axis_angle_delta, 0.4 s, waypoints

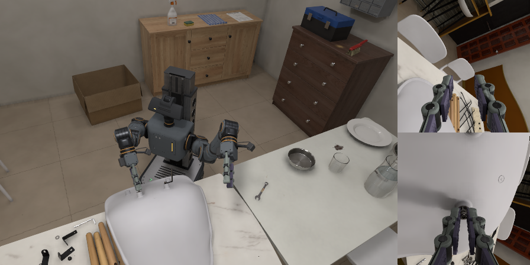R 627 123 149, 50 53 -69, 44 53 73, 9. L 599 495 343, 93 27 -25, 33 -33 88, 30. Camera 1198 553 1091, -71 -22 -67, -35 94 6

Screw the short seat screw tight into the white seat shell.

right position: 0.2 -0.1 0.0; rotation: 0.51 0.53 -0.68 57.8; gripper: 0.6
left position: 0.0 0.0 0.0
